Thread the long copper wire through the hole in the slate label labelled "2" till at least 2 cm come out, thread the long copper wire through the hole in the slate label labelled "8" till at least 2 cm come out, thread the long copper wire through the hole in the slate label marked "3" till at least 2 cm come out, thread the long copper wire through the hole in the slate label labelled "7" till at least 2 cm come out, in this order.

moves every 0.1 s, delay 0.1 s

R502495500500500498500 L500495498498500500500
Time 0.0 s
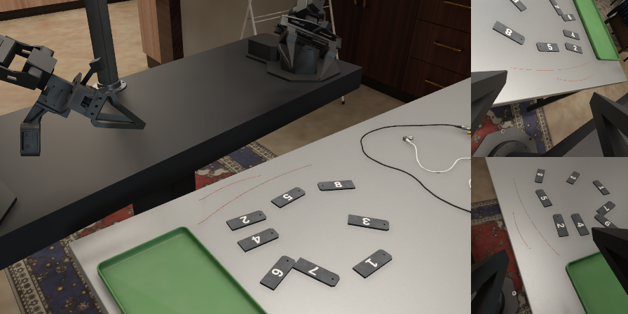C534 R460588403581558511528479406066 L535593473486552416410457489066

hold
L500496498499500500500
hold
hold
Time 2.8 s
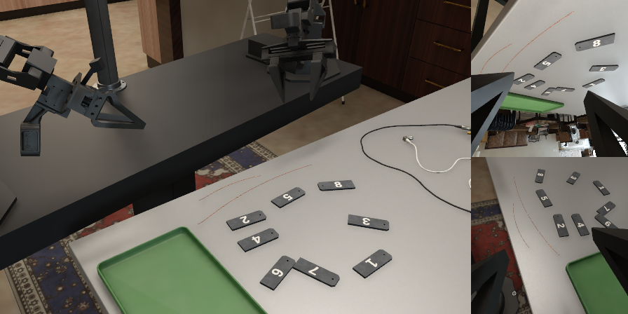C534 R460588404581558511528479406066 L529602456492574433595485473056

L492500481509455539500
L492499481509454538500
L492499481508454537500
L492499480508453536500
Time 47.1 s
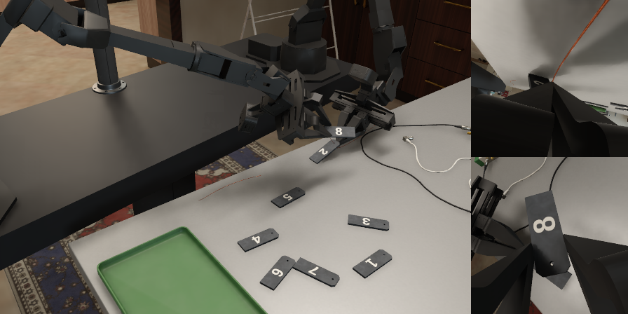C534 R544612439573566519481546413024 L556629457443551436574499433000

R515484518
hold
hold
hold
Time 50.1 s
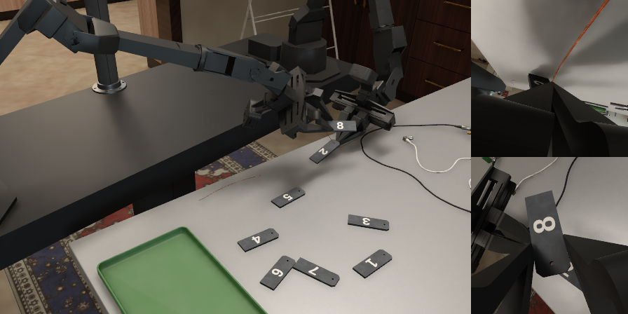C534 R546613445574565519482546413024 L556629457443551436574499433000

R504488505
hold
R505488504
R505489505
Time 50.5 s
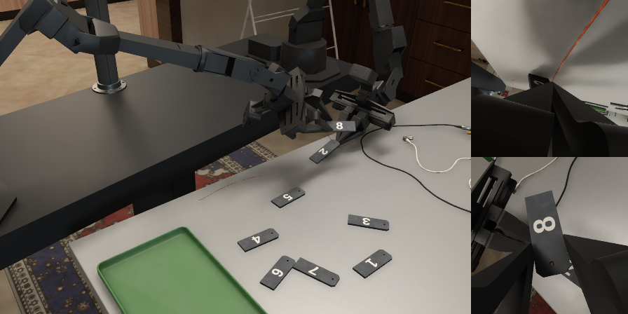C534 R546614446574564519482546413024 L556629457443551436574499433000

R505489505
hold
hold
hold
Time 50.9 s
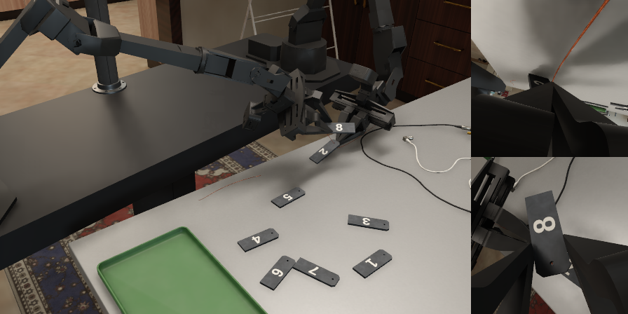C534 R546615446574565519482546413024 L556629457443551436574499433000

hold
R505486504
R505487504
hold
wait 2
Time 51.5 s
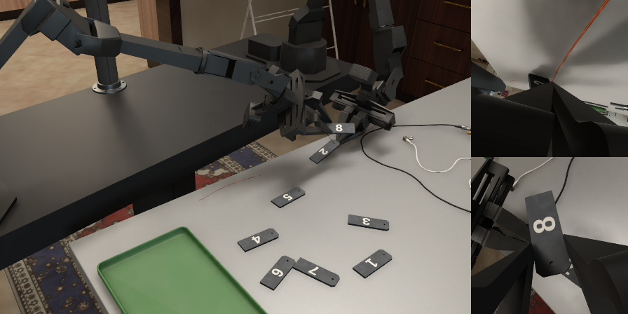C534 R546615446574565519482546413024 L556629457443551436574499433000

R505486504
R506488504
R508491505504502497500
R510494506506505497500
R513498509510508497500
R515501511512510496500
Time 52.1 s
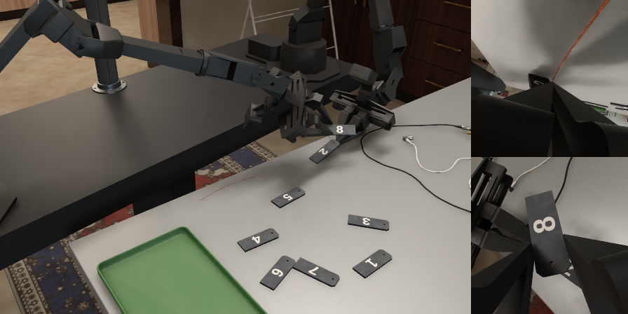C534 R546616446574565518479548415024 L556629457443551436574499433000

R517502513513510496500
R516502513512509496500
R514500512510507496500
R512498510508506496500
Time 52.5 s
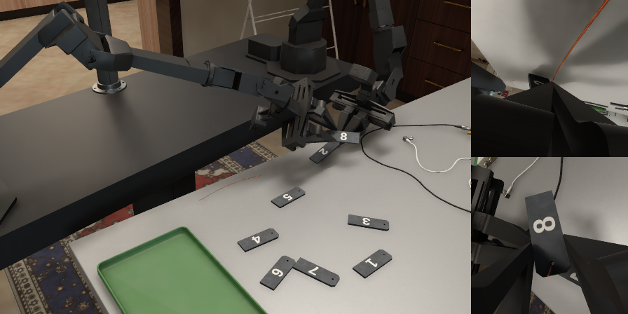C534 R550622449576562517469559425024 L556629457443551436574499433000

R510494509506504496500
R508491508505502496500
hold
R506486505
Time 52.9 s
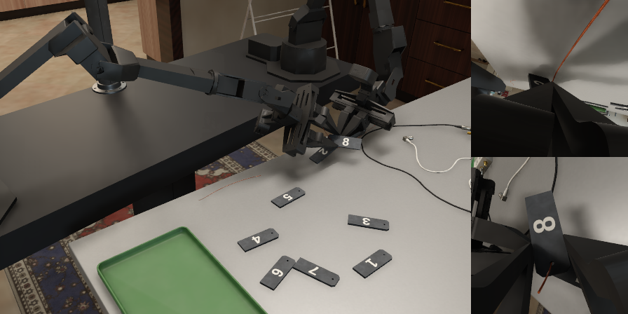C534 R552625451577561517465564431024 L556629457443551436574499433000

hold
hold
R504477503501500496516
R502471503
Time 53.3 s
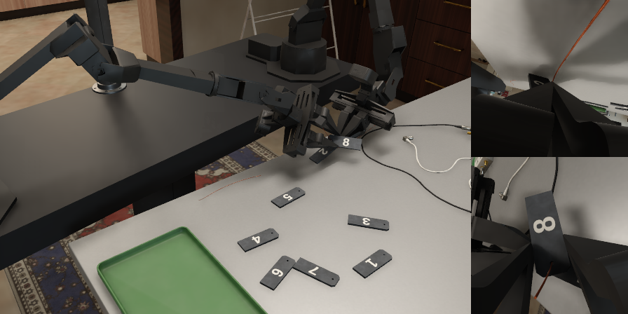C534 R552626451578560517465564432024 L556629457443551436574499433000

R499466502501500495500
R494461502
R486451502
R477445502
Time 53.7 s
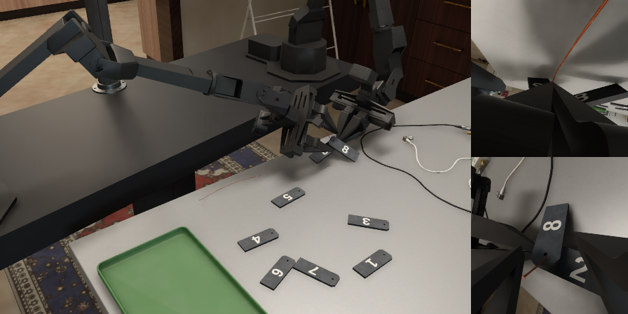C534 R550625450577561516464563431040 L556629457443551436574499433000

R466443501501500495500
R462443497498501495514
R471444486494500495500
R487447472489500494500
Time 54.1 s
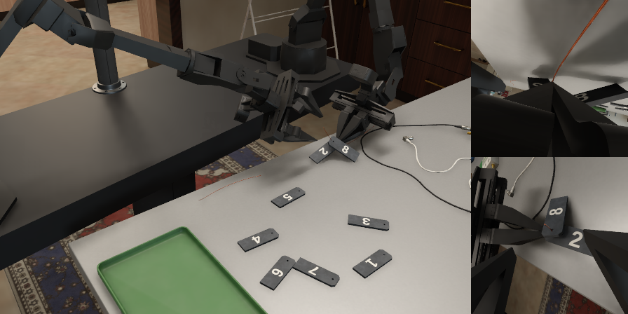C534 R539616449578561514463564432054 L556629457443551436574499433000

R505461452483500497500
R518477435479501500500
R527486423478502503500
R533489421480502504500
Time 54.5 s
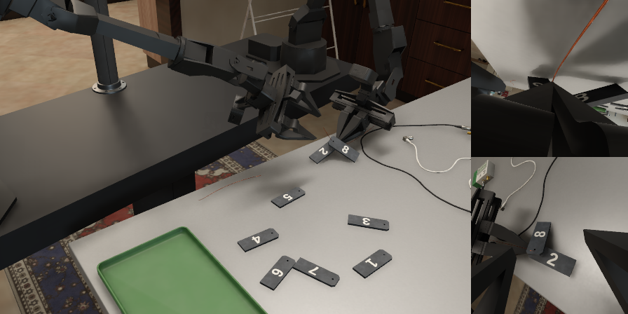C534 R539610436577563504465548419054 L556629457443551436574499433000

R534501425481501507500
R533507431483499508500
R531512438485498508500
R528515445488497507500
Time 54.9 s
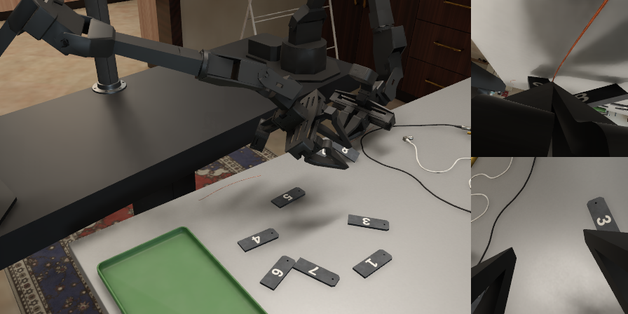C534 R548614412571569489463524410054 L556629457443551436574499433000

R522514456491497506500
R516509468494498504500
R510500482
R507493493
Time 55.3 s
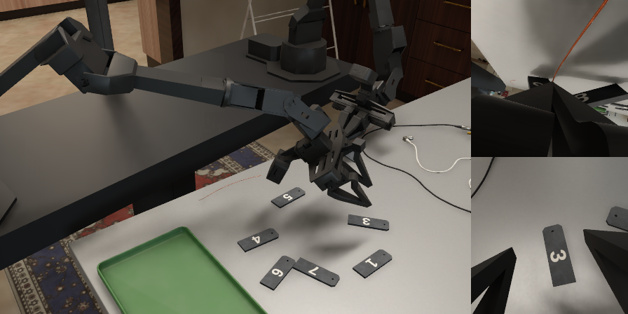C534 R554622397565574483464510407054 L556629457443551436574499433000

hold
R505487501500499497500
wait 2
R508490500
R513493499500500496500
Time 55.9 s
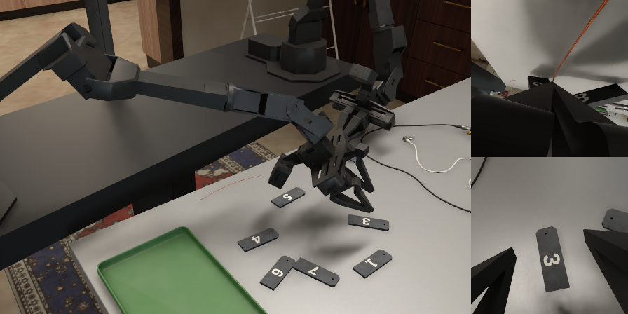C534 R554623396564575483465510407054 L556629457443551436574499433000

R519500499500500495500
R523506498500500494488
R521511498
R516512498
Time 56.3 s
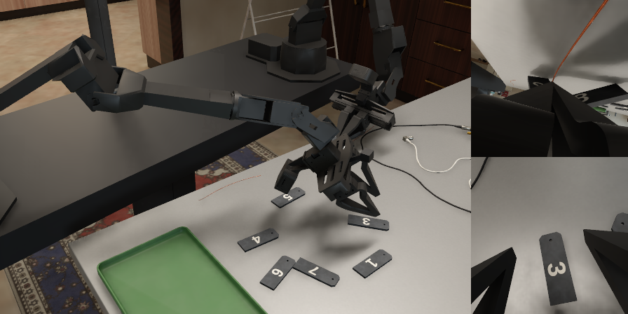C534 R558626397566573483465510407049 L556629457443551436574499433000

R510510499
R505506500
R504500500500500497500
hold
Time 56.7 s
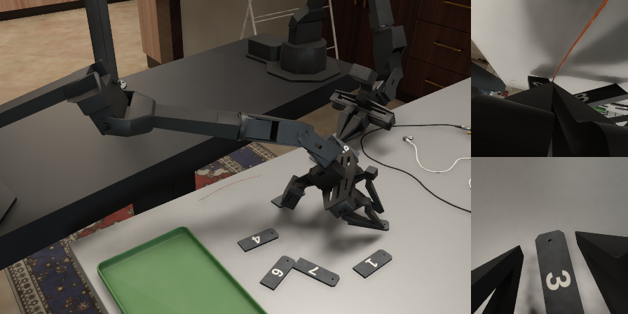C534 R560634396566573483465511407042 L556629457443551436574499433000

hold
hold
R502493500500500498460
R502493500500500498460
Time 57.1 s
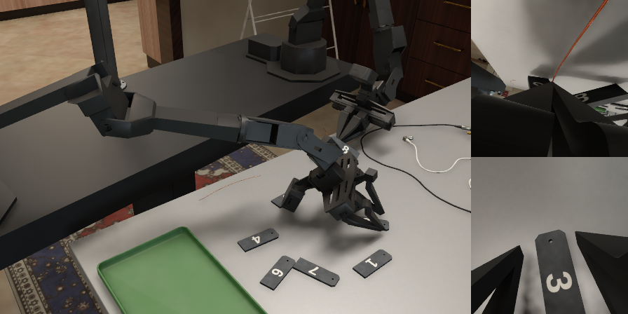C534 R561634396567572483465511407042 L556629457443551436574499433000

R503492500500500498467
hold
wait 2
R503475501500500497500
R502459503501499495500
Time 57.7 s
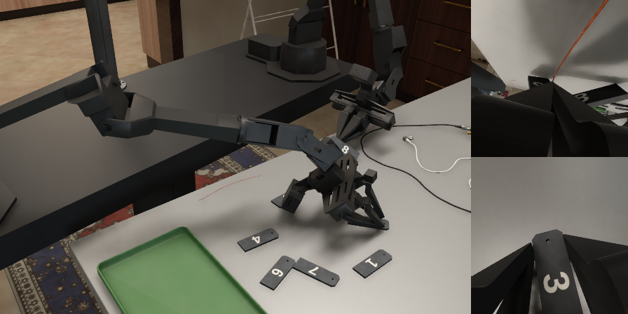C534 R561635396567572483465511407024 L556629457443551436574499433000

R499446504
R498434508501498493500
R495427517501495491500
R490429528502491489500
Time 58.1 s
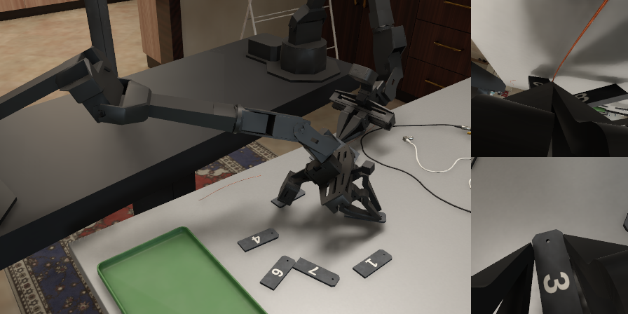C534 R558629397567572484466511407024 L556629457443551436574499433000

R485436539503488487500
R480441546505485484500
R477444549506485482500
R475447550507485481500
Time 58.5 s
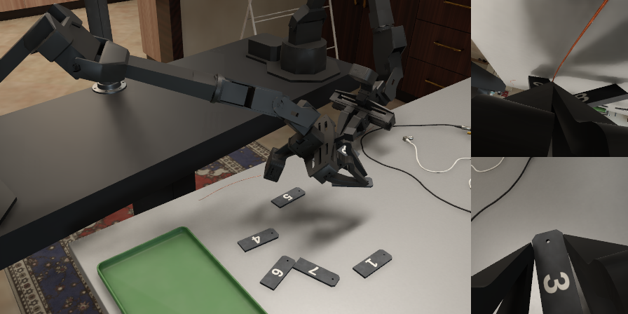C534 R552618407575566495479517404024 L556629457443551436574499433000

R475451549507486481500
R475456550508485481500
R473464556509484480500
R470472562510482479500
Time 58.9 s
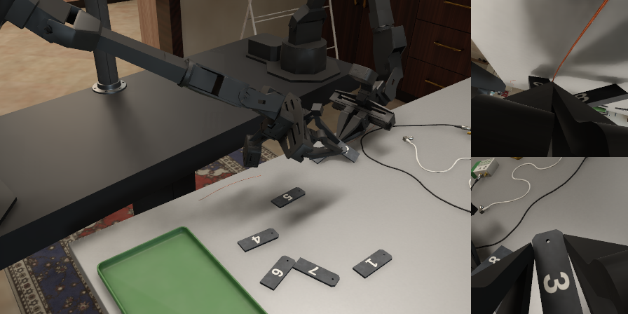C534 R544611422584554512497526403024 L556629457443551436574499433000

R468481565512482480500
R468488563512483481500
R473488551511486483500
R479486537509490486500
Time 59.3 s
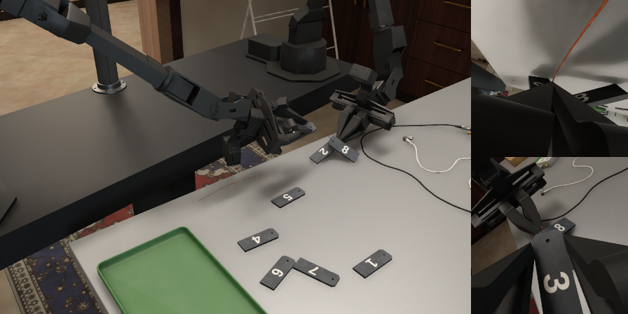C534 R534612442587536533521534408024 L556629457443551436574499433000

R487488521507494491500
hold
hold
hold
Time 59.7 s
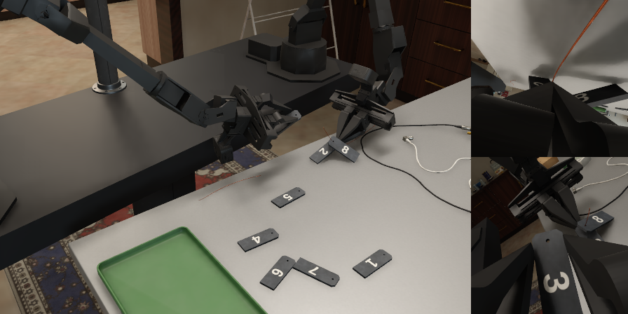C534 R529610449587526541530538412024 L556629457443551436574499433000

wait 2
R505493497501500498500
R509493494
R515494489501500497500
R521493486
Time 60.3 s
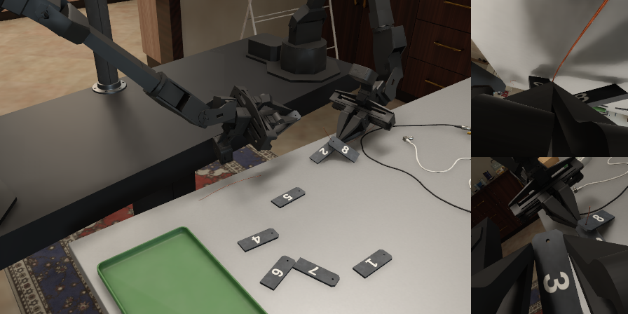C534 R529611449587527542530538413024 L556629457443551436574499433000

R521492486
R519490490501500496500
R513489495
R509488499
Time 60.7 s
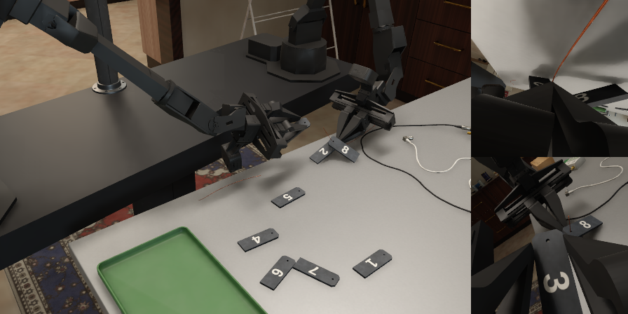C534 R534613445587526541530538413024 L556629457443551436574499433000

hold
hold
hold
R511488496501501497500
R517487493
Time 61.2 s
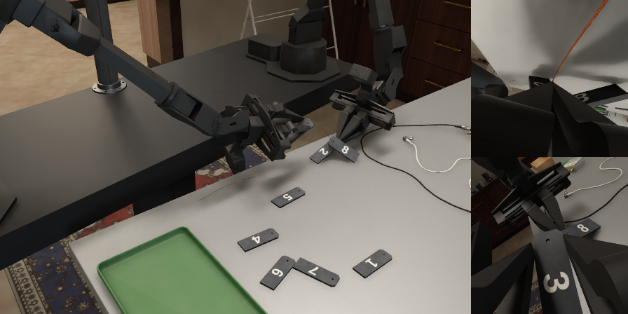C534 R535613444587526542531538413024 L556629457443551436574499433000

R520486489
R520486488
R517487494
R513490502
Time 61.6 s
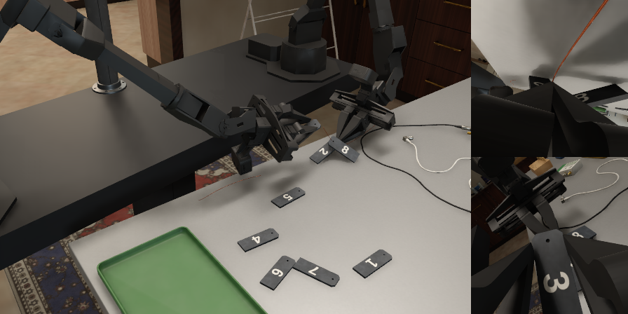C534 R539612442588525541530539413024 L556629457443551436574499433000

R509492508
R507492509501499498500
R505491508
R505489505501499497500
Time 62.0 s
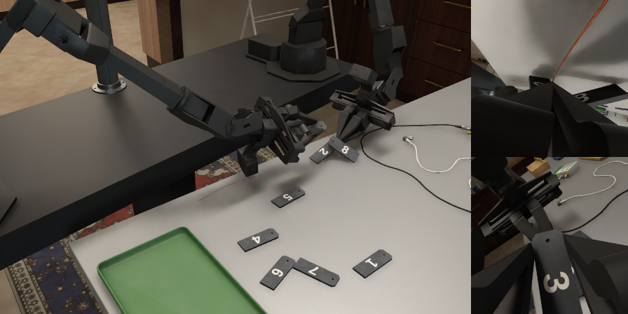C534 R541613442588525541530538413024 L556629457443551436574499433000

hold
R504488502
hold
hold
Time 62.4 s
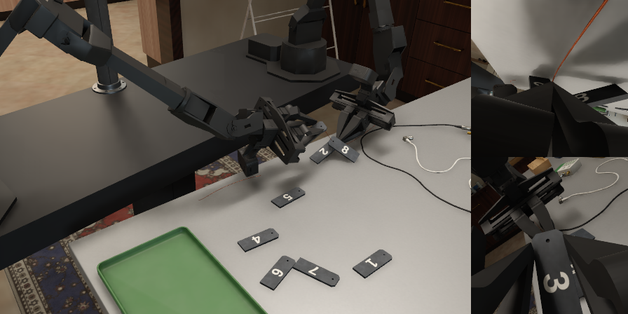C534 R541613443587525542530538413024 L556629457443551436574499433000

R505487503
R506488503
R507488504
R507488504
R506488504
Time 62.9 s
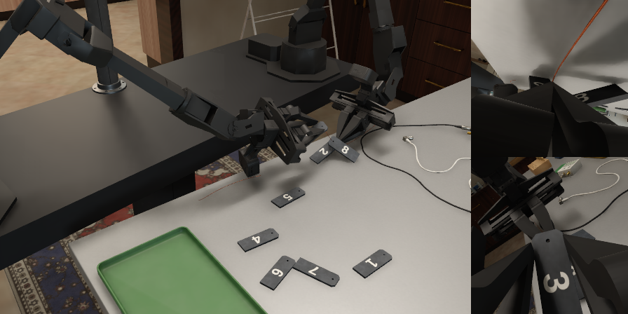C534 R542614443587525542531538413024 L556629457443551436574499433000

R505488505
R505489505
hold
hold
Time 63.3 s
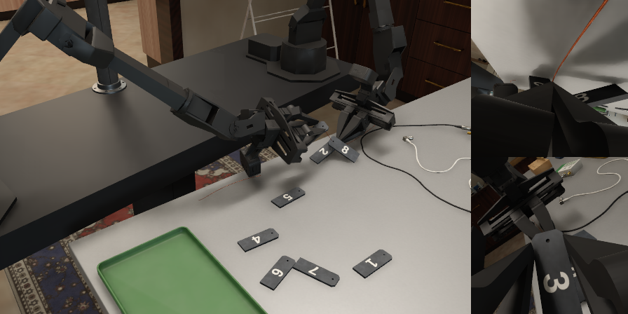C534 R542614444587525542531538413024 L556629457443551436574499433000

hold
hold
R505488502
R505489502
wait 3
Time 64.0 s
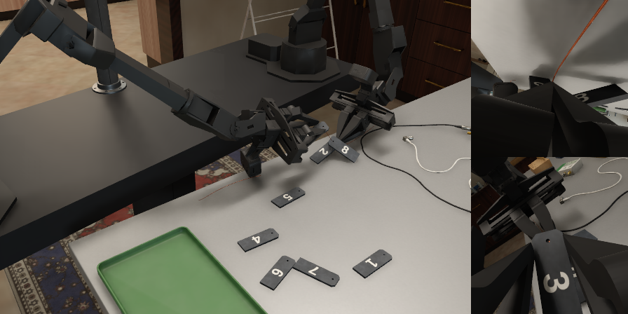C534 R543614444587525542531538413024 L556629457443551436574499433000

hold
R505488503
R506488503
hold
R505488503
hold
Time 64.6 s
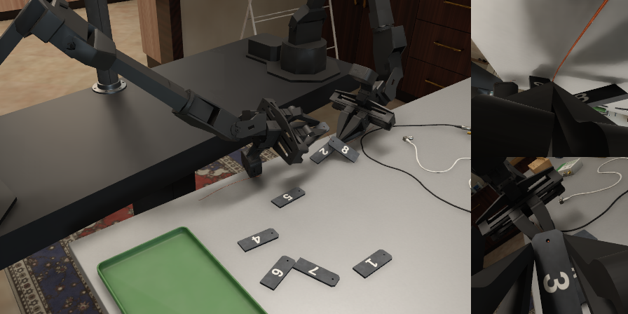C534 R543614444587525542531538413024 L556629457443551436574499433000

hold
hold
R505488504
hold
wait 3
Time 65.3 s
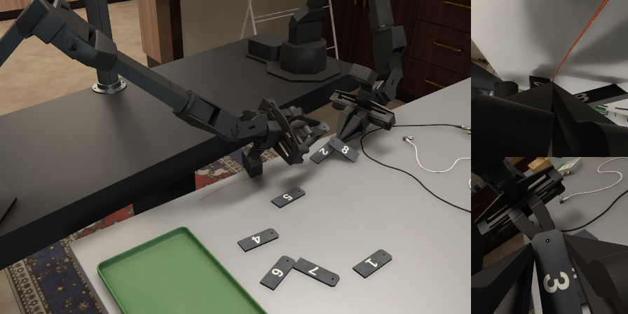C534 R543615444587525542531538413024 L556629457443551436574499433000

R505488503
hold
R505488503
hold
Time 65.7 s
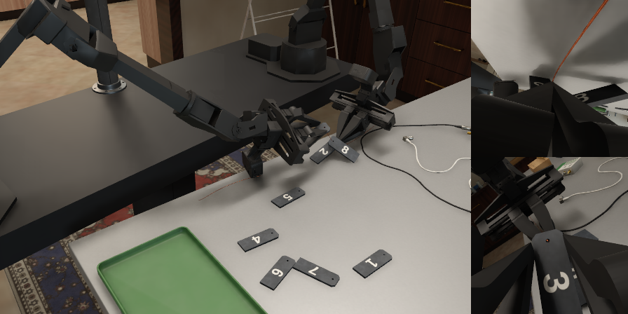C534 R544615445587525542531538413024 L556629457443551436574499433000

hold
R505488503
R505488504
hold
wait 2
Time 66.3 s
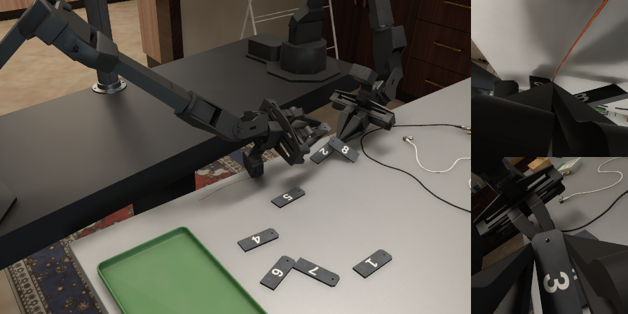C534 R544615445587525542531538413024 L556629457443551436574499433000

hold
R505488502
R506488502501500498500
R507491504501499501500
R508493506501498505500
R508496507500498508500
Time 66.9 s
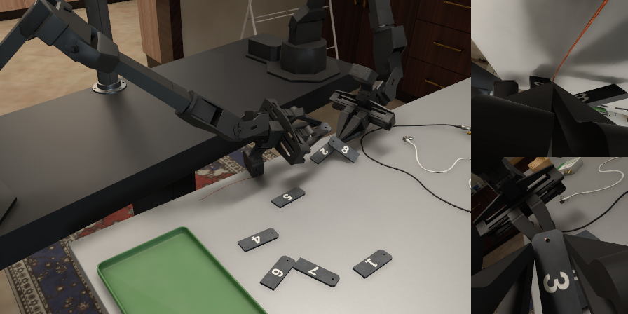C534 R544615445587525542531539413024 L556629457443551436574499433000

R509498508498498510500
R509499508497498509500
R510498508497498508500
R510496509496498505500
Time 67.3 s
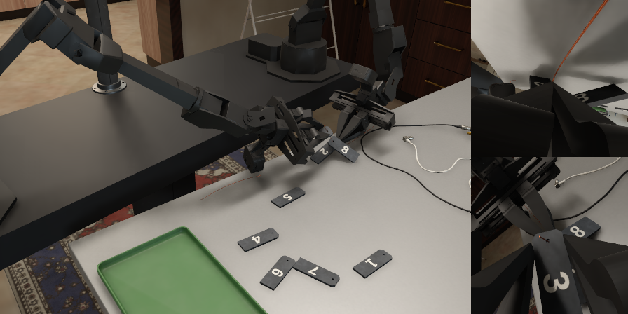C534 R546618447582537543526544414024 L556629457443551436574499433000

R509495510496498503500
R509494510496497502500
R508492509497498501500
R508491507498498500500
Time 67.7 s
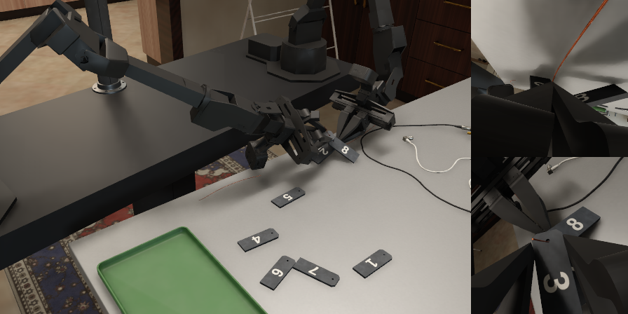C534 R548621449578545543522545414024 L556629457443551436574499433000

R507490505
R506488504498499498500
R505487504
hold
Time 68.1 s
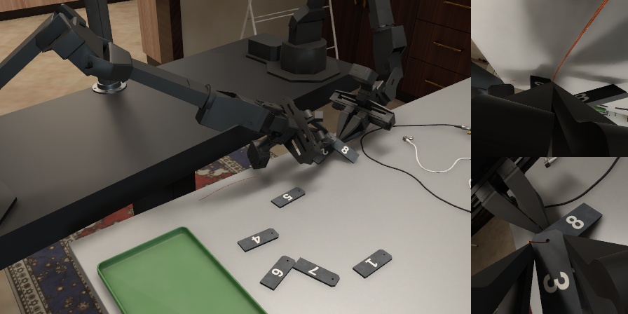C534 R549623450576548543522544413024 L556629457443551436574499433000

hold
hold
R504487503501500497500
R504485503501500497516
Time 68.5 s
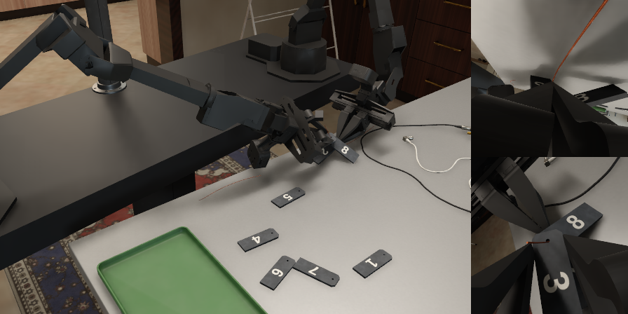C534 R549622450576548543522543413024 L556629457443551436574499433000

R504479502
R502472501502500496500
R500468499
R496464497
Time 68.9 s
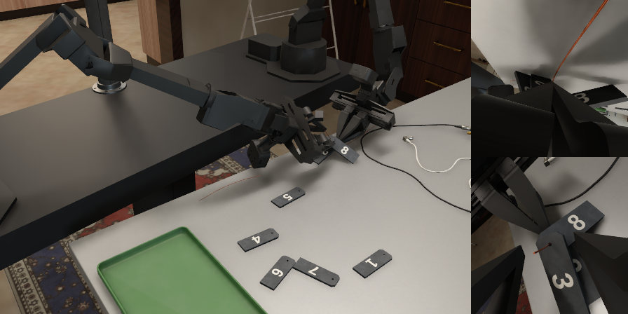C534 R549623450576548543522544413040 L556629457443551436574499433000

R489456492
R481451487502501496500
R471448481
R464448476502503497514
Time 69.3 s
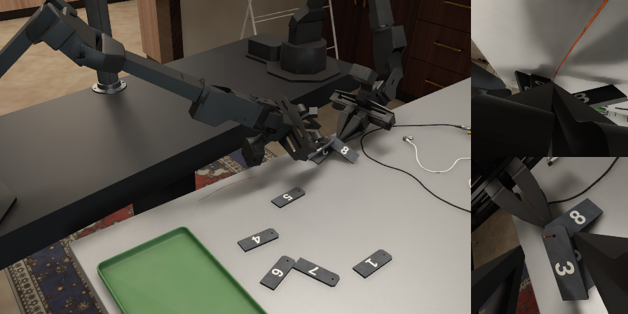C534 R544619448576549544523542412040 L556629457443551436574499433000

R463452470501505497500
R467459463500509498500
R477470450497515500500
R488481438494520502500
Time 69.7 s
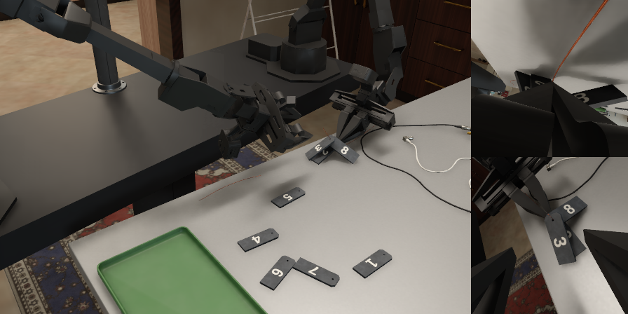C534 R533611440577549541521541411054 L556629457443551436574499433000

R498494429492524504500
R504503425491525505500
R506504424491526506500
R505504426491526507500
